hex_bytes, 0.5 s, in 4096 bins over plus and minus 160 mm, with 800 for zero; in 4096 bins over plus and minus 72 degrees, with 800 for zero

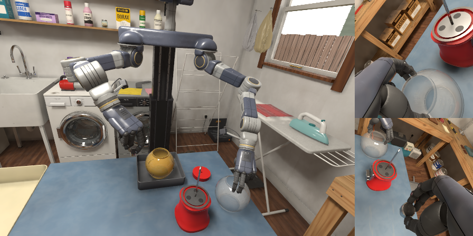R -114 334 462, 0 100 0, 92 0 -39, 18, tips 15 31 124, 24 67 125, 6 60 125, -10 43 56, -22 42 51. L 285 520 540, 0 100 0, 25 0 97, 72, tips 15 -3 124, 24 -91 125, 6 -91 125, -9 -40 62, -21 -39 56. Base. Camera 1468, 4 43 90, 100 -9 0

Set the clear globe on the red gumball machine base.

800800800800800800F728008008008008008008008008008008008008008008008247E54E58008008006628008008008008008008008008008007F57D77F37F07DF800800800
